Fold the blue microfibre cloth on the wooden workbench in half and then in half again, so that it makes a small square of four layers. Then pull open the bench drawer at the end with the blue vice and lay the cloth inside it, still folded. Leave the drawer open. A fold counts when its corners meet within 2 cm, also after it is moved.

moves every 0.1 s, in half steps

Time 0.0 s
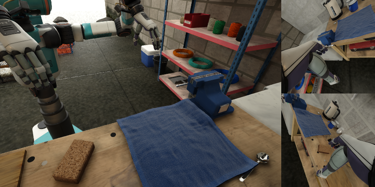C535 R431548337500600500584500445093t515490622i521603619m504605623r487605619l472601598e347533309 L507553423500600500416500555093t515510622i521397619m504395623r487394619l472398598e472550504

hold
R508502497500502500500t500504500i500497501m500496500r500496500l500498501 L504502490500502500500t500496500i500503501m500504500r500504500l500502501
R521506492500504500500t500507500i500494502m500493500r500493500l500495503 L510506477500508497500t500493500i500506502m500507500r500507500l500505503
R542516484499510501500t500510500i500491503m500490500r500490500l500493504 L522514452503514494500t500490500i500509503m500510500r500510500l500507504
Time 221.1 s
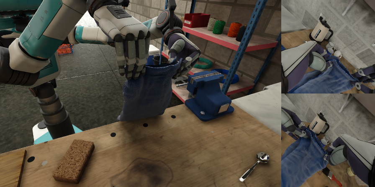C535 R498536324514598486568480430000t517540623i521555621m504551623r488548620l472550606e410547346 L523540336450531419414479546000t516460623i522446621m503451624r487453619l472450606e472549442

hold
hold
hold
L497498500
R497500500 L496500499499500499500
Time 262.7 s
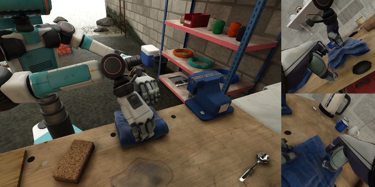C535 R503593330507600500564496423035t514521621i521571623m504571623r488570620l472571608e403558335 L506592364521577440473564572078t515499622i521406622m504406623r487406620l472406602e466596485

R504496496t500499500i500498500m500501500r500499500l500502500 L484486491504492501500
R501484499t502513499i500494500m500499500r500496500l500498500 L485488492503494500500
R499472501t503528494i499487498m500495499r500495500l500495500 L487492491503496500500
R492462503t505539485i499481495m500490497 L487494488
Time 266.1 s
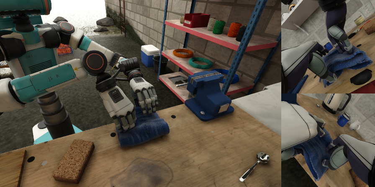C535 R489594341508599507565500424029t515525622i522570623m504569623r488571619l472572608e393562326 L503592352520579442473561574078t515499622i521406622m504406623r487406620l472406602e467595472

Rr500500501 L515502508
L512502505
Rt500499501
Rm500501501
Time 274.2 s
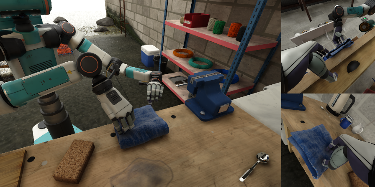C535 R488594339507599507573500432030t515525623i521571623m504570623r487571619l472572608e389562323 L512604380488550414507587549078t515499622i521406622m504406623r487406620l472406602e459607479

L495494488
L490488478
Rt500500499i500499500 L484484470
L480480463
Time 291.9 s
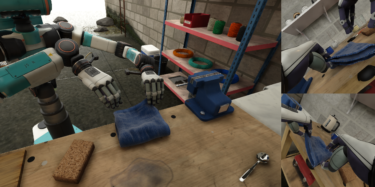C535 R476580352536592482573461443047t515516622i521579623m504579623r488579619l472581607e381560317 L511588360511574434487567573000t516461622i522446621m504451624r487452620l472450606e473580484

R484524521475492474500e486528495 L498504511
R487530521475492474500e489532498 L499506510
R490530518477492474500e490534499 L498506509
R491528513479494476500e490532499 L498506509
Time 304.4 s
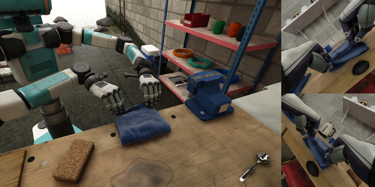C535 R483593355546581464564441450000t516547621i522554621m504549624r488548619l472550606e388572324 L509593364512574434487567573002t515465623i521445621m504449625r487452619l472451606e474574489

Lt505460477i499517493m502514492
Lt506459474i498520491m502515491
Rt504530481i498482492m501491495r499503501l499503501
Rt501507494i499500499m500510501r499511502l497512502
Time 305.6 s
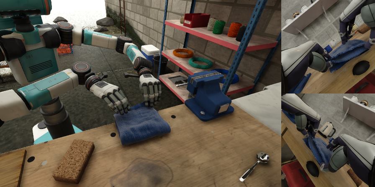C535 R483593355547581464564441450056t515512622i521583623m504583623r487583620l472584606e388572324 L509593364512574434487567573000t517462623i522446621m503451624r487452619l472451606e474574489

R496498502496500496500
R495498503492498490500
R490502505491496489500
R489504506489496488500
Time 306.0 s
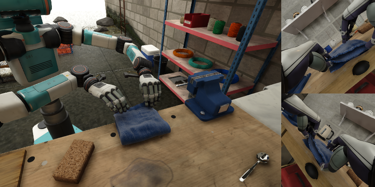C535 R482593356552576461561435454056t515512622i521583623m504583623r487583619l472585606e387573324 L509593364512574434487567573000t517461623i522445621m503450624r487452619l472451606e474574489

R489504509489496485500
R489504509489494485500
R489506509491494486500
R489506509491496486500e493508499
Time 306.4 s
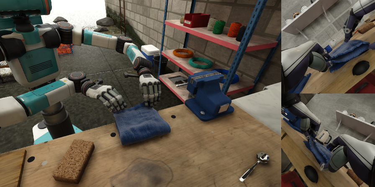C535 R480595358562565457554424463056t515512622i521583623m504583623r487583619l472585606e385576323 L508593364512574434487567573000t517461623i522445621m503450624r487452619l472451606e474574489

R490506508489496485500e496506499
R490504505491496486500
R494500503494496489500
R499490501495498490500
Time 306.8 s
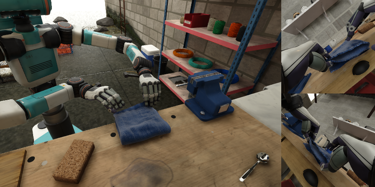C535 R479595359569557455548418469056t515512622i521583623m504583623r487583619l472585606e384578323 L508593364512574434487567573000t517461623i522445621m503450624r487452619l472451606e474574490

R501492499497500494500 L500500500
R501498496 L500500497
hold
hold
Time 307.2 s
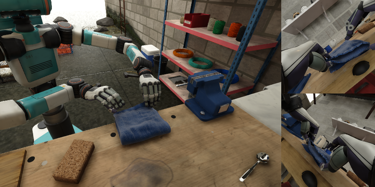C535 R479594359570555454546416470056t515512622i521583623m504583623r487583619l472585606e383578323 L509593363511574434487567573000t517461623i522445621m503450624r487452619l472451606e474574489

hold
hold
R504500498499500499500t500504500m500496500r500497500l500497501 L500500503
R510502492497500497500t500507500i500496500m500495500r500495500l500495501
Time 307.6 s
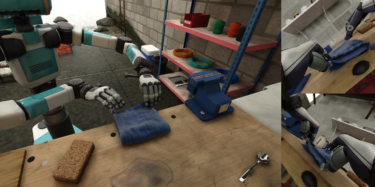C535 R480594358571554454545416471054t515513622i521583623m504581623r487582619l472583606e384578323 L509593364512574434487567573000t517461623i522445621m503450624r487452619l472451606e474574489

R514504488497502494500t500505500i500493500m500495500
R512504487495504493500i500492500m500495500r500495500l501496501
R512500487496504496500i500493500m500495500r500495500
R511494485499504499500m500495500r500495500l500496501
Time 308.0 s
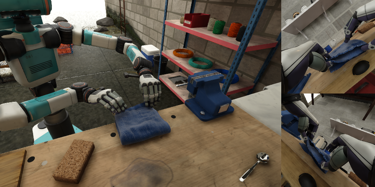C535 R483594355571550450542413472042t515517622i521574623m504575623r487576620l473578607e384579324 L509593364512574434487567573000t517461623i522445621m503450624r487452619l472451606e474574489

R509490484501504501500t500501500m500497500
R506490484503504503500t500503500e504486498
R506488484505504507500t500505500
R509484487508502510500t500504499i500494499m500498499r500497500l500497500
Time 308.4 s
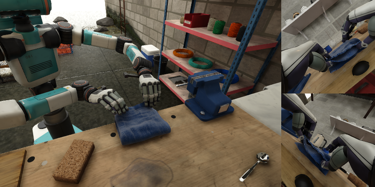C535 R484592351567554450544416468038t515520622i521573623m504573623r487573620l472576608e384576323 L508593364511574434487567573000t517461623i522445621m503450624r487452619l472451606e474574489

R508484488509500511500t500503500i500500499m499500500r501500500l501500500 L500500500
R507486493509500514500i500501500m500501500r500501500 L499498501
R507484495511500515500m500501500 L499498501
R505486497511500515500t499501500
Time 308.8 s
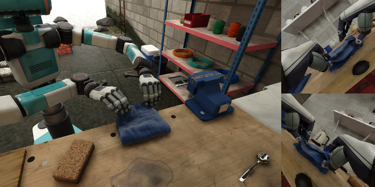C535 R486590349561565455552424462036t516522622i521573623m504573623r487574620l473576607e385573322 L509593364512574434487567573000t517461623i522445621m503450624r487452619l472451606e474574489

R501488499509500514500
R500490500508500510500
R499494499 L499498499
R499496499501500501500
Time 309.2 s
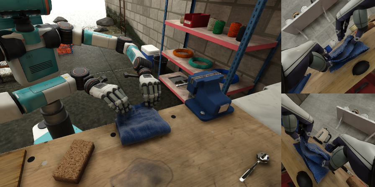C535 R486588349557570458557429458036t515522622i521573623m504573622r487574620l473576607e385571322 L509593364512574434487567573000t517461623i522445621m503450624r487452619l472451606e474574489

hold
hold
hold
hold
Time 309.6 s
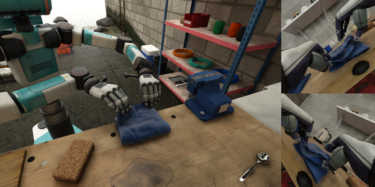C535 R486588349557571458557429458036t515522622i521573623m504573622r487574620l473576607e385571322 L509593364512574434487567573000t517461623i522445621m503450624r487452619l472451606e474574489

hold
R499500501t500503500i500495500m500498501r500497500l500497500
R494500503t500505500i500492500m500496501r500495500l500495500e499494499
R494500503t500505500m500496500r500495500
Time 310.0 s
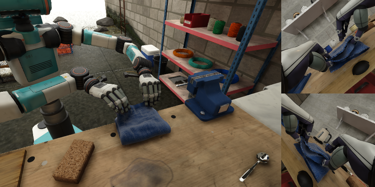C535 R486588350557571458557429458029t515525622i521568623m504571623r487571620l473572608e385570322 L508593364512574434487567573000t517461623i522445621m503450624r487452619l472451606e474574490

R497502500t500505500i500492499m500494500r500495500l500494500
R496506502t500504500i500492499m500494500r500495500l500493500 L500500500
R494504503t500504500m500495500r500495500
R494502503t500504500m500494500r500495500l500495500
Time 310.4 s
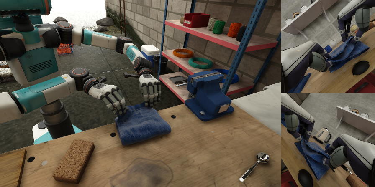C535 R485589350557571458557429458017t515530622i521559622m504564623r487565620l473565608e385571322 L508593364511574434487567573000t517461623i522445621m503450624r487452619l472451606e474574489

R496502502t500505500i500498500m500494500r500495500l500496500
R496504502t500505500i500496499m500494500r500495500l500496500
R496504504t500505500i500496499m500494500r500495500l500497500
R496502504t500505500i500496499m500494500r500494500l500497500
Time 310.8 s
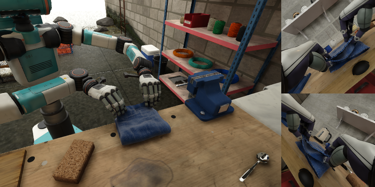C535 R484590351557571458557429458006t515535622i521556621m504557623r487559620l473561608e384571321 L508593364512574434487567573000t517461623i522445621m503450624r487452619l472451606e474574489

R497502503t500505500m500494500r500494500l500497500
Rt500506499i500497499m500494499r500494500l500496500 L500498500
R499500501t500507499i500496499m500493499r500494500l500496500
Rt500508499m500493499r500494500l500496499
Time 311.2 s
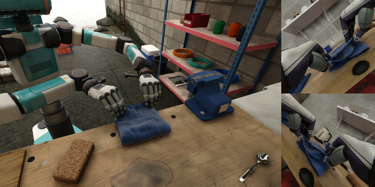C535 R484591351557571458557429458002t515536623i521554621m504553624r487551620l472556607e384572322 L509593364512574434487567573000t517461623i522445621m503450624r487452619l472451606e474574489

Rt500503499i500498499l500495499
Ri500496498m501496498
Ri500495499l500500501
Ri500497499l500499500
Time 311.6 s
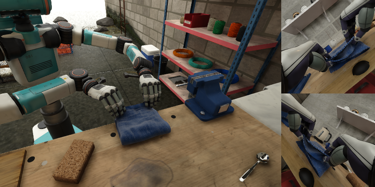C535 R484591351557571458557429458002t515535624i521552620m504552624r487548620l472553607e384572322 L508593363511574434487567573000t517461623i522445621m503450624r487452619l472451606e474574489

Ri500499500l500497499
R500500500i500497499m500497499 L500500500
R501500501t501513496i499496499m500495498 L501500501
Rt503528487i499488495m500491495
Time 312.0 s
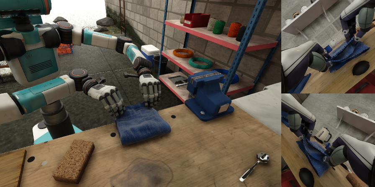C535 R484591351557571458557429458001t515535623i521552620m504552624r487548620l472549606e384572322 L509593364512574434487567573000t517461623i522445621m503450624r487452619l472451606e474574489

Rt506540477i498482491m501487493
Rt506542474i497479489m502485492
hold
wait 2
R497496500 L497496500t504461476i498521491m502513493l500499501
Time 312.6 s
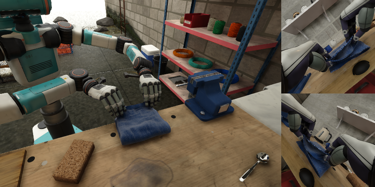C535 R484591351557571458557429458000t515538623i522552620m503551624r487548620l472549606e384572322 L509593364512574434487567573000t517461623i522445621m503450624r487452619l472451606e474574489

R496494502 L496492502t502475487i498512496m501503497r500494501l499494502
R497494503 L497490503t499496496i499498500m501491499r500488501l500488502
R499496504 L497490503t499508499i500492502m500487499r500485500l500486501
R499496507 L499490501t499509499i500490502m500487499
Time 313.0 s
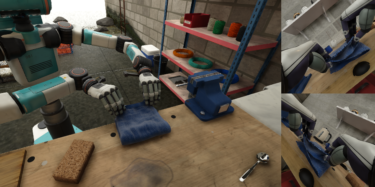C535 R484590352557571458557429458000t515538623i522552620m503551624r487548620l472549606e385571322 L508592364512574434487567573005t516462622i521442622m504443623r487442620l472440608e474573490

R499496507 L499488501t499509500i500491502m500490499r500493499l501495500
R497494506 L497490503t499504500i500497500m500496499l500495500
R497494506 L497492503m501500500r500499500
R499496504 L499496501t500499500i500502500m500502500l500499500
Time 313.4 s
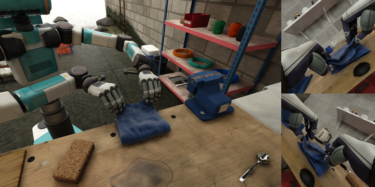C535 R483589353557571458557429458000t515538622i522552620m503551624r487548620l472549606e385571322 L508590365512574434487567573020t515470622i521435623m504435622r487435619l472433608e474572491

R499496501 L499498499
hold
hold
hold
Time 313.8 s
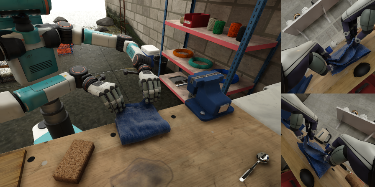C535 R483589353557571458557429458000t515538622i522552620m503551624r487548620l472549606e386571322 L508590364512574434487567573018t515469622i521436623m504436623r487435620l472434608e474572490

L499500501
hold
hold
L497500503
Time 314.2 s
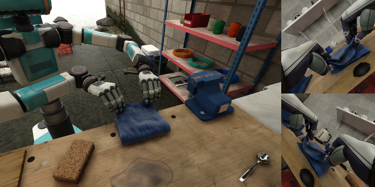C535 R483589353557571458557429458000t515538622i522552620m503551624r487548620l472549606e386571322 L508590364512574434487567573018t515469622i521436623m504436623r487435620l472434608e474572491

L496500504
L496500504
L496500504e500494506
Le502494504
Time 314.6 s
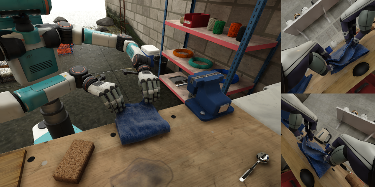C535 R483589353557571458557429458000t515538622i522552620m503551624r487548620l472549606e386571322 L507590365512574434487567573018t515469622i521436623m504436623r487435620l472434608e474571492

hold
hold
R499496501
hold
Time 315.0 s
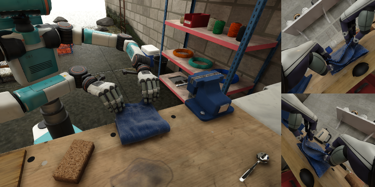C535 R483589353557571458557429458000t515538622i522552620m503551624r487548620l472549606e385571322 L507590365511574434487567573018t515469622i521436623m504436623r487435620l472434608e475571492

R501500501 L501500501
hold
hold
hold
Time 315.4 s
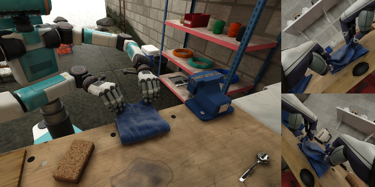C535 R483589354557571458557429458000t515538622i522552620m503551624r487548620l472549606e386572322 L507590365512574434487567573018t515469622i521436623m504436623r487435620l472434608e475570492

L498500496t500499500i500503499m500501500r500503500l500506500
L498502490t500496500i500506499m500504500r500506500l500509499
R499498499 L497504489i500505499l501509499
L497506492t500496500i500501500m500504500r500506500l501507499
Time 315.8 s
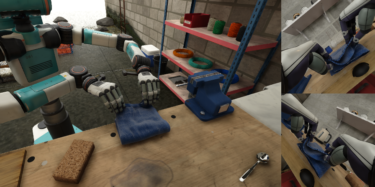C535 R483589353557571458557429458000t515538622i522552620m503551624r487548620l472549606e386572322 L507591364512574434487567573011t515466622i521441622m504440623r487441620l472442607e475571490

L497506494t500496500i500501500m500504500r500506500l500502500
L498506496t500496500i500504499m500504500r500506500l500501500
L500504500t500496500m500504500r500506500l500502500
L500502503t500496500m500504500r500506500
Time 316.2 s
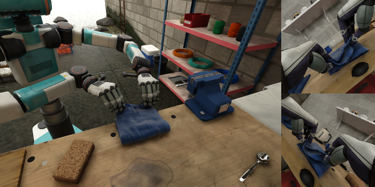C535 R483589353557571458557429458000t515538622i522552620m503551624r487548620l472549606e386572322 L507592363511574434487567573004t515463622i521443622m504444623r487448620l472445607e475572490

Lt500495500i500503499m500505500r500505500
L499500501t500494500m500505500l500504499
Lt500493500i500502500m500505500l500504499
Lt500497499i500498501m500506500
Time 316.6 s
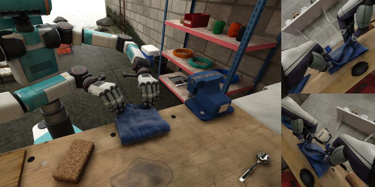C535 R483589353557571458557429458000t515538622i522552620m503551624r487548620l472549606e386572322 L507593363512574434487567573002t515462624i521442622m503447624r487452620l472449606e475572490

Lm500506499
Li500502499
Li500504499
L499498499
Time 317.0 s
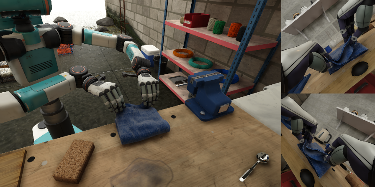C535 R483589354557571458557429458000t515538622i522552620m503551624r487548620l472549606e386572322 L507592364512574434487567573002t515463623i521443621m503450624r487452620l472450606e474572490

R499498499e499492499 Li500498501
Li500499501
Li500502500
Li500504499
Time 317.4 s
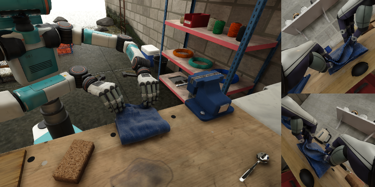C535 R483589353557571458557429458000t515538622i522552620m503551624r487548620l472549606e386571322 L507592363512574434487567573002t515463623i521443622m503450624r487452620l472450606e474572490

R500500503 Li500505499
Li500505499
hold
L500500500i500505499
hold
Li500505499
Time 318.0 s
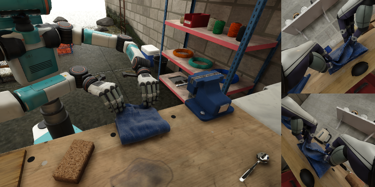C535 R483589353557571458557429458000t515538622i522552620m503551624r487548620l472549606e386571322 L507593364512574434487567573001t515464623i522447621m503450624r487452620l472450606e474572490

Lm501503499
Li500505499
Lt501482493i499507497m501507497
Lt504468484i498515494m501511494
Lt506457474i497521490m502514492
L497496500
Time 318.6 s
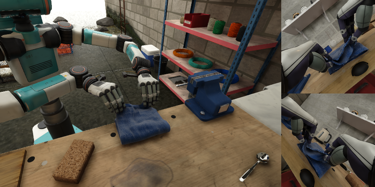C535 R483589353557571458557429458000t515538622i522552620m503551624r487548620l472549606e386571322 L507593363511574434487567573000t516461623i522446621m503452623r487452620l472450606e474572490

hold
R500498500 L500498500i497523489
R501500501 L501500501
hold
